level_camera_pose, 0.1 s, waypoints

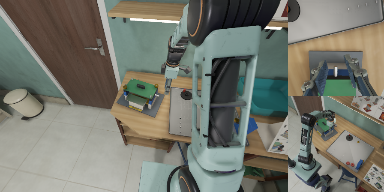R 140 537 505, 0 100 1, -14 1 -99, 38. Base. Camera 737, 0 77 64, 100 0 0
R535634376500600501486501401038 B500500500

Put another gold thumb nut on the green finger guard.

R543635374500600500496500400038
